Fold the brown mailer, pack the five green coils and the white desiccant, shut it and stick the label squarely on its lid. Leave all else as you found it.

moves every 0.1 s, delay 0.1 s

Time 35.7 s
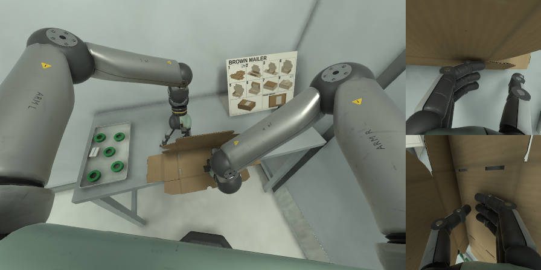C551 R511647336487570571512572431008t500487645i523512647m500512647r477511646e567545316 L478640351498595468402492482062t500585641i523512635m500505636r477505636e432535328

L502508493i500492501
Rr500514504 L502508493500500501500i500492500
L501507492i500491502
L501505494i500488506
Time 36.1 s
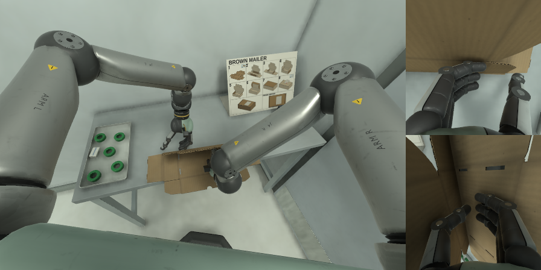C551 R511647336487570571512572431007t500487645i523512647m500512647r477511647e568545316 L478643348495595468402489483062t500585641i523511631m500505636r477505636e433537328

Li500486509
Li500486509
Rm500512503 L502502498
Rt500499500r500515503 L502502498
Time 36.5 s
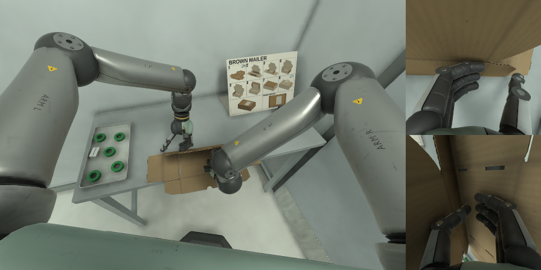C551 R511647336487569571512572432007t500487645i523511647m500511647r477511647e568545316 L478643347495595468402489483062t500585641i523509630m500505636r477505636e433537328

hold
hold
Rt500498500i500509503 Li500488509
Li500489508
hold
hold
Rt500497501 Li500490508
Rm500513504
hold
Ri500510502 Li500490508
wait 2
Rm500512502
hold
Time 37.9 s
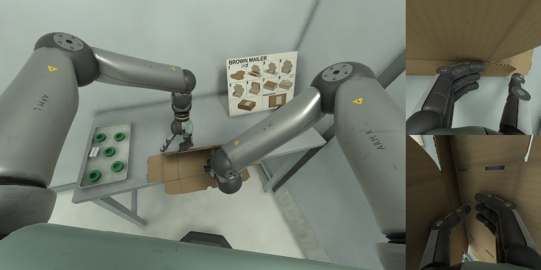C551 R511647335487569571512572432008t500486645i523511646m500511647r477511646e568545316 L478644347495595468402489483062t500585641i523509630m500505636r477505636e433537328

Rr500516502 Li500489508
Rt500498500m500513503r500516503
R501511500r500516503
Li500488508
hold
hold
hold
Ri500511503r500517504
Li500487509
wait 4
Rm500514503
hold
hold
Rr500517503 Li500486509
hold
hold
L501497502500499499500
L500490504501499497500i500487509
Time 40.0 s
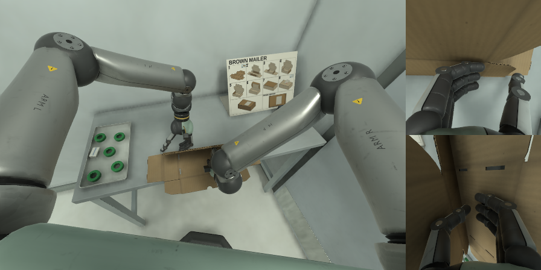C551 R511647336487569571512572432008t500486645i523512647m500512647r477512647e568545316 L478643347496594467402489483062t500585641i523507632m500505636r477505636e433537328

L499482500501498496500e486488496
Rt500499500 L498476494501498496500i500496505e482484494
Rt500501500m500513503 L499472491501498496500i500504502e479482492
Rt500502500 L498471490501498496500i500508501e477484491
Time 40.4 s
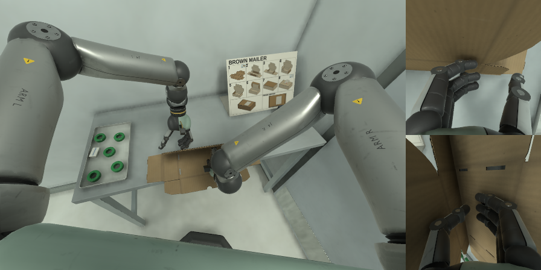C551 R511647336487570571512572432010t500484645i523512647m500512647r477512647e568545316 L477633346502595469402496480062t500585641i523498640m500505636r477505636e424530325

Rm500512503 L493471494501497496500i500510498
L487472501502495495500i500513494
L480474510502492494500i500511492
L476479518502490493500i500505494
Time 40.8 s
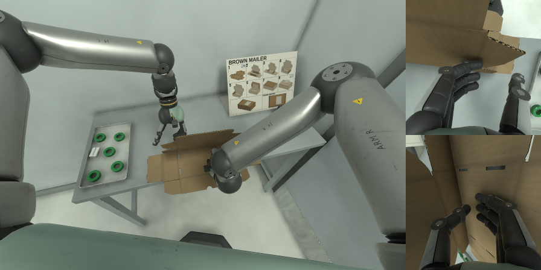C551 R511647336487569571512572432009t500486645i523512647m500512647r477512647e568545316 L472621346512596473404504473062t500585641i523511635m500505636r477505636e411525320

Ri500509502r500515504 L476487523500485496500i500496499
L479494524497480499500i500492500
L482499525495478501500i500491502
Rm500511502r500515503 L483502525494477502500i500494503
